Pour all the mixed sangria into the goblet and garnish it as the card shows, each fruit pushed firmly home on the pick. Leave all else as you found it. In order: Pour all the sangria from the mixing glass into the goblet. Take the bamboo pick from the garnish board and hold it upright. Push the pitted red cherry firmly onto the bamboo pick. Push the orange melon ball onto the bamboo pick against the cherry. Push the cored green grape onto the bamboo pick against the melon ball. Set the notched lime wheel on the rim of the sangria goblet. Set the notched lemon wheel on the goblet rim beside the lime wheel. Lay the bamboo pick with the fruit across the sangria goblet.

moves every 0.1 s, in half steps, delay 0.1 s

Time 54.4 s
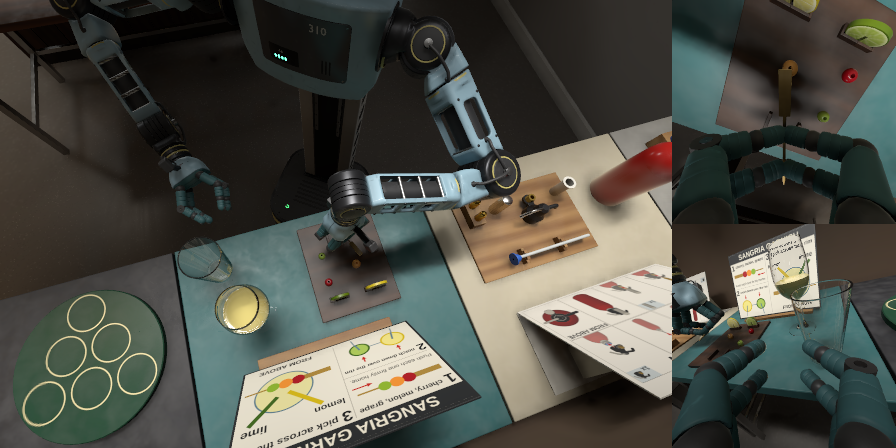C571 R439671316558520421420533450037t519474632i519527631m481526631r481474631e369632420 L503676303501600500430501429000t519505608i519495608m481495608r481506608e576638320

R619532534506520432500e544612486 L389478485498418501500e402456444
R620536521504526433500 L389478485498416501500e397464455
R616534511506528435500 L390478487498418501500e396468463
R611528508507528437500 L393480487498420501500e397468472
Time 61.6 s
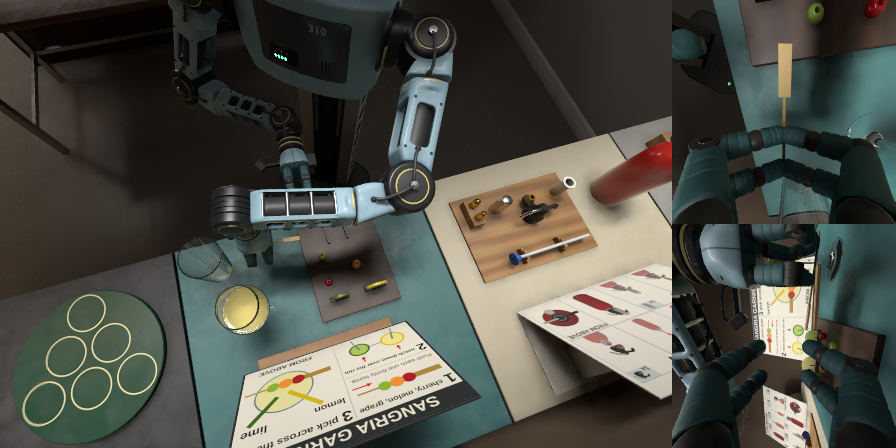C571 R485668317520500402500600500037t519474632i519527631m481526631r481474631e409678411 L462676297504600500515500401000t519505608i519495608m481495608r481505608e535630311

R497500461 L506448501
R494500457 L503470500501498504500
R495500469
hold
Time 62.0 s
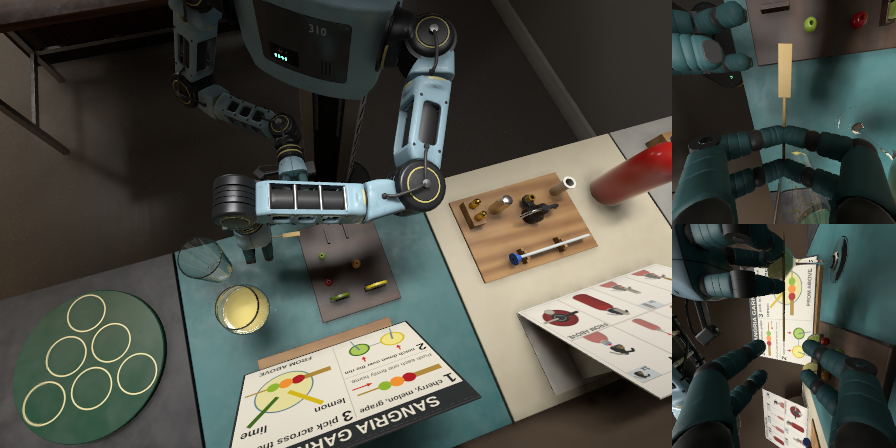C571 R484668311520500402500600500037t519474632i519527631m481526631r481474631e410677407 L463670297500600500516500401000t519505608i519495608m481495608r481505608e537628310

R499498496 Lt500497498i500505497m500507494r500493494
hold
hold
L501500502
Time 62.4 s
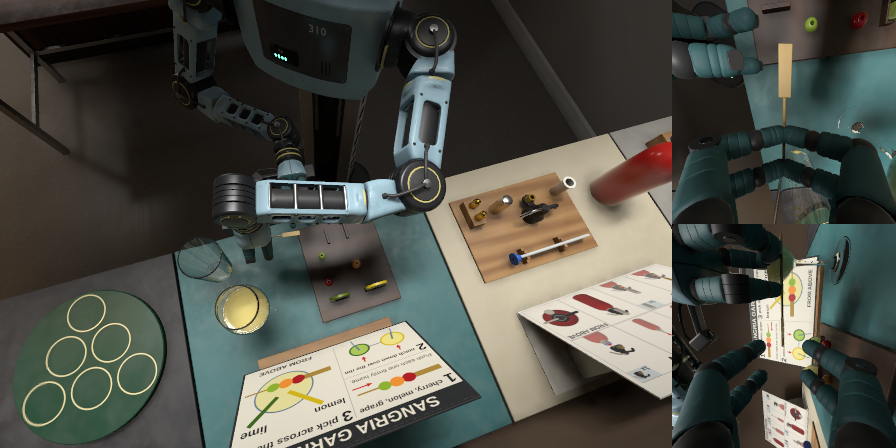C571 R484668310520500402500600500037t519474632i519527631m481526631r481474631e410677406 L463670297500600500516500401000t519505608i519495608m481495608r481505608e537628310

hold
hold
R504498488t500506499i500495500m500495500r500504500
R506498474
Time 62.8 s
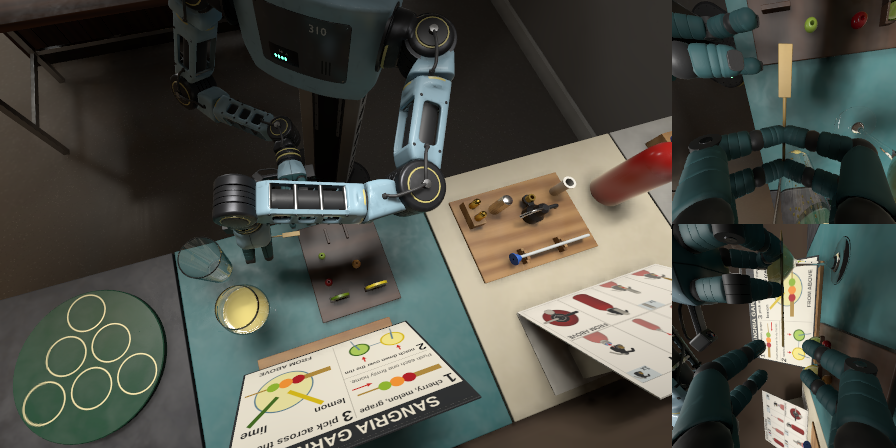C571 R484668310520500402500600500035t519475631i519526631m481526631r481474631e410677406 L463670297500600500516500401000t519505608i519495608m481495608r481505608e537628310

R508496460t500506499r500504500
R508496460500502500500t500505500i500495500m500495500r500504500
R505498469i500495500m500495500r500504500
R504498485t500504500r500504500
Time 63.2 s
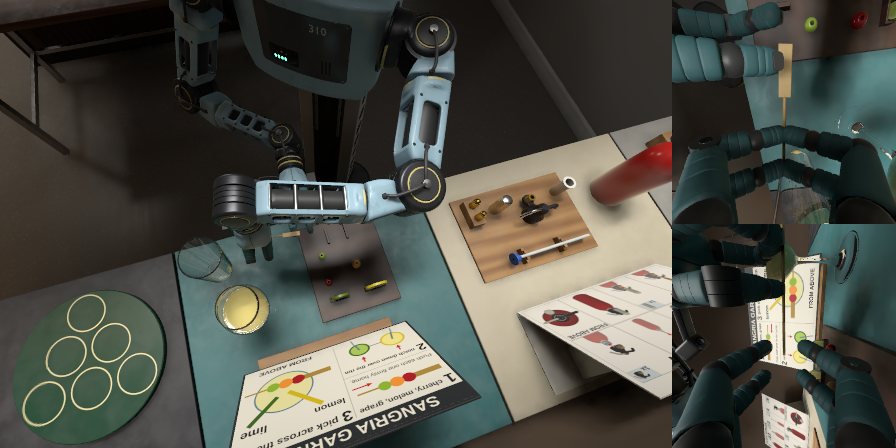C571 R485667303519500402500600500022t519482631i519520631m481520631r481479631e413677402 L463670297500600500516500401000t519505608i519495608m481495608r481505608e537628310

R502498496t500504500i500495500m500495500r500504500
Rt500504500i500496500m500495500r500504500
Rt500504500i500495500r500504500
Rt500504500i500495500m500495500r500504500
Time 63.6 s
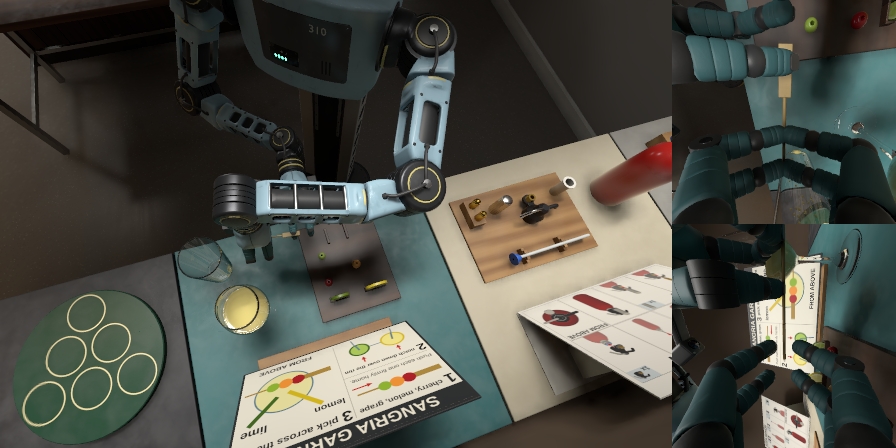C571 R485667303519500402500600500013t519486631i519515631m481514631r481484631e413677401 L463670297500600500516500401000t519505608i519495608m481495608r481505608e537628310

Rt500504500i500496500m500495500r500504500
Rt500504500i500495500r500504500
Rt500504500i500495500m500495500r500499500
Rt500504500m500495500
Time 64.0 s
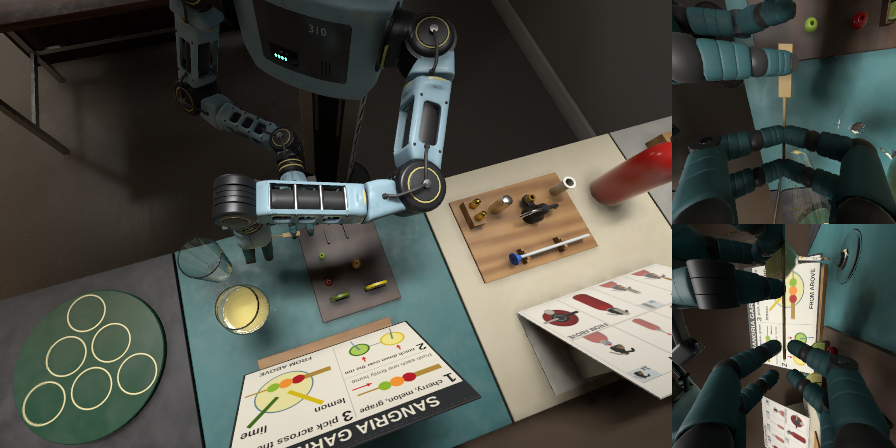C571 R485667303519500402500600500002t519491631i519510631m481509631r481487631e413677401 L463670297500600500516500401000t519505608i519495608m481495608r481505608e537628310

Rt500504500i500495500m500495500
Rt500504498i500492497m500493497r500508498
Rt500515492i500476486m500479487r500525488
Rt500524484i500464472m500468474r500537476 Li500504498r500493493
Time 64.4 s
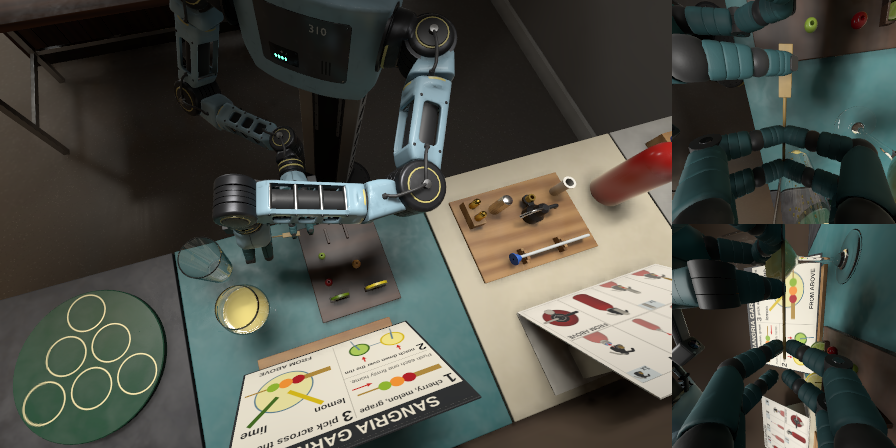C571 R485667303519500402500600500000t519493631i519508631m481502629r481491629e413677401 L463670297500600500516500401000t519505608i519495608m481495608r481505608e537628310

Rt500526482i500462468m500467472r500536473 Lt500497499r500493494
Rt500526482i500462468m500467472 Lt500503507i500500504m500501504r500498504
Rt500525483r500535473 Lt500521520i500479520m500482520r500518520
Lt500546524i500454524m500455525r500545525
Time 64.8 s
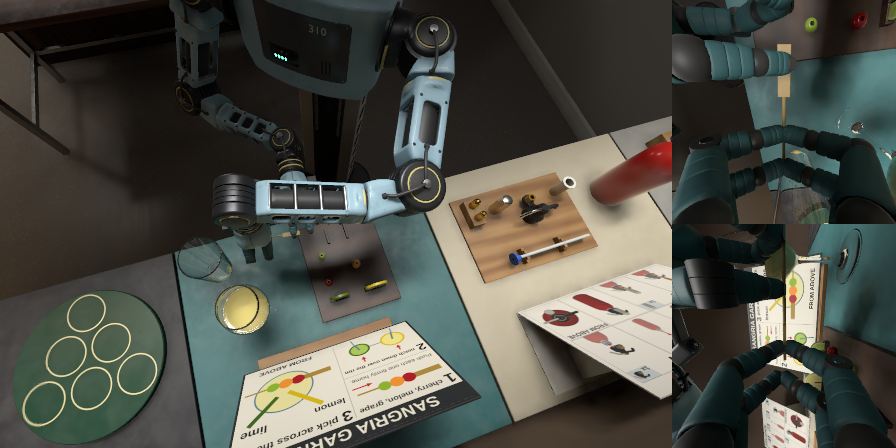C571 R485667303519500402500600500000t519495629i519507630m481501628r481492629e413677401 L463670297500600500516500401001t519510617i519492614m481492614r481507614e537628310

Lt500555515i500447518m500446518r500554518
Li500459506m500453505r500547505
Rm500468472r500534473 Lt500520498m500473498r500528498
Rm500469472r500533473 Lt500507498i500487498
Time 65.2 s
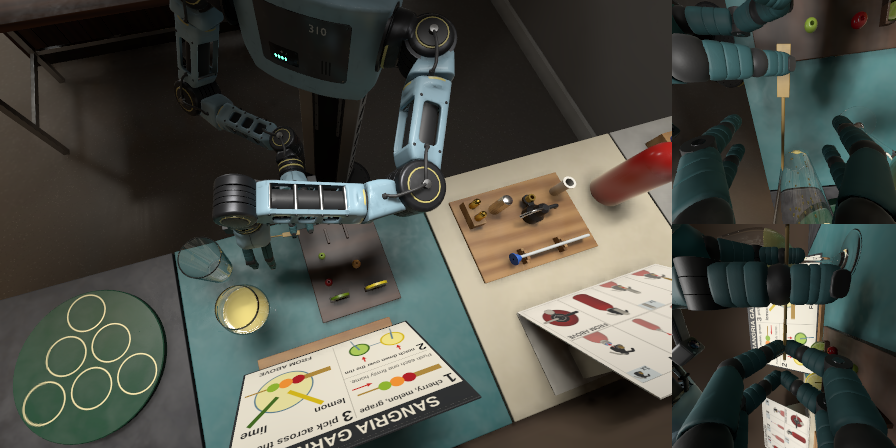C571 R485667303519500402500600500000t519495629i519507630m481501628r481492629e413677401 L463670297500600500516500401106t519563632i519442633m481439632r481561632e537628310

Rm500470472 Lm500495499
L500496503t500495500i500504499m500505500r500494500
Rm500469473 L497474502t500488500i500510499m500512500r500488500
Rr500533474 L496448501499502498500t500488500i500510499r500488500e491456494
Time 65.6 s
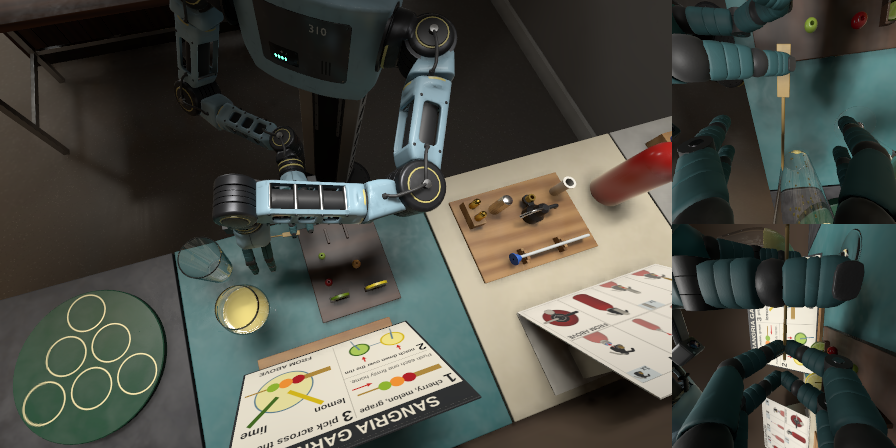C571 R485667303519500402500600500000t519495629i519507630m481502628r481492629e413677401 L463669297500600500516500401103t519560632i519441632m481440632r481560632e537628310

Rr500534474 L498420497495510493500t500490499i500510499m500511499r500489499e484418492
Rm500469473r500533474e500500500 L504400495492520489500t500489500i500511500m500511500r500489500e484388494
R497500502499496508500m500468473r500534474 L515396490488534479500t500489500i500512500m500511500r500489500e481376501
R491502501496494515500 L524402486483546473500t500488500i500512500m500512500r500488500e484380509
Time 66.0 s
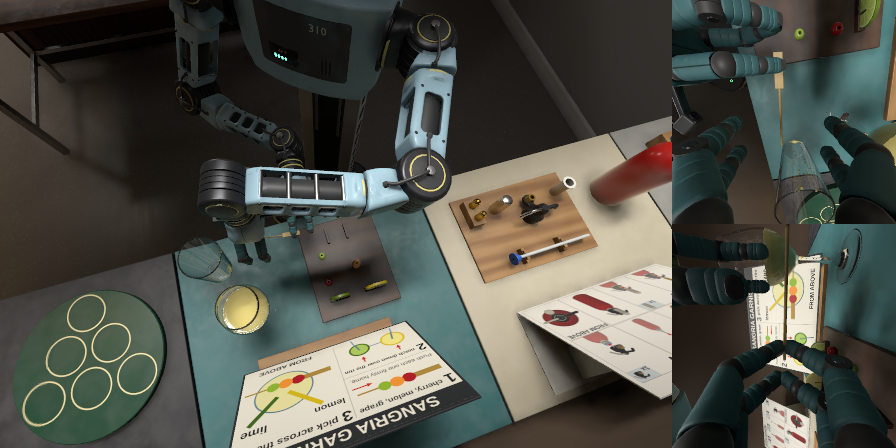C571 R485667303519500402499600500000t519495629i519507630m481502628r481492629e413677401 L463656296505600497507496400076t519545631i519453631m481453631r481547631e535613309

R484504499492488527500 L532414483480554468500t500489500i500512500m500511500r500489500e486390515
R479506498489484537500 L537424479479558466500t500499500i500506500m500506500r500494500e492396520
R475508496486480546500 L541440478480560465500t500496500i500507500m500506500r500494500e499412520
R470510496484478553500 L547454479480560465500t500496500e512434516
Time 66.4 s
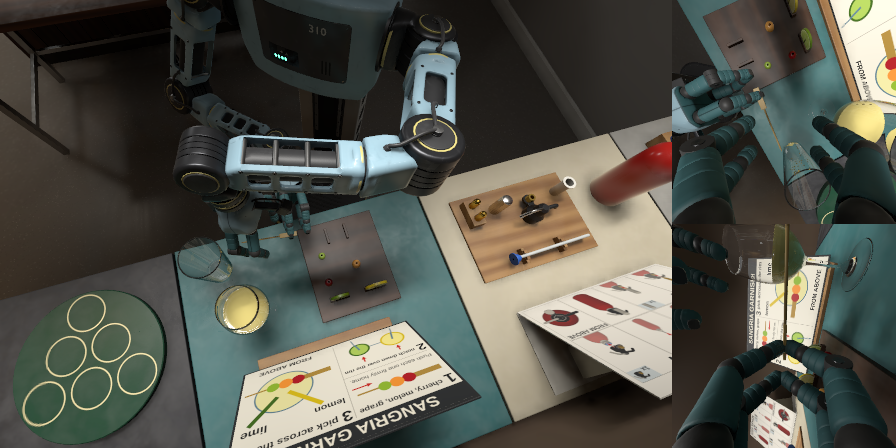C571 R483668302527499404482598494000t519495629i519507630m481502628r481492629e406674400 L468643292519596482475487404059t519538631i519463631m481463631r481537631e534597311

R469510495483476559500 L551472479480560465500t500497500
R468510496482476561500 L555492478480560465500t500493499i500511499m500511499r500489499
R467510494482476561500 L562518476480562465500t500497499i500504499m500504499r500496499
R467510494482474561500 L569542476481562467500t500499500i500499500m500501500r500500499
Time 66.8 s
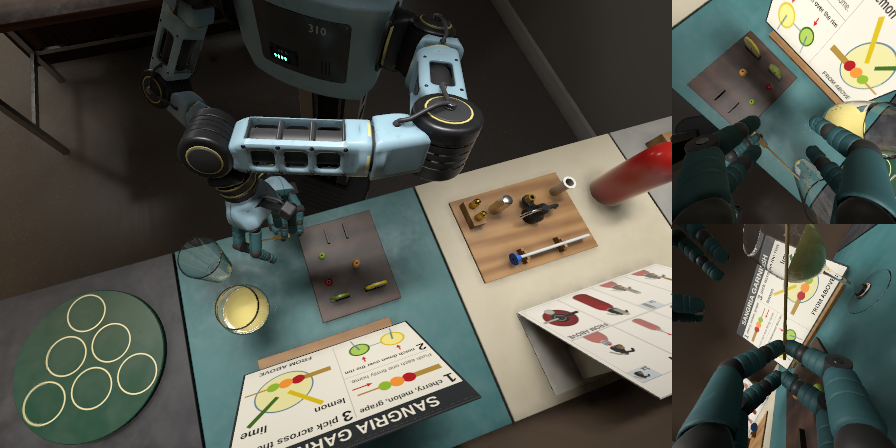C571 R478670301539501408453586481000t519495629i519507630m481502628r481492629e395666397 L477641288527589464443485420044t519531631i519471631m481470631r481529631e538591312

R467510494482474561500 L575570474483562468500m500497500r500504500
R467510494482474561500 L580592475484560470500
R467510494482474561500 L580608475488558472500t500501500
R467510494482474561500 L580618478489556474500
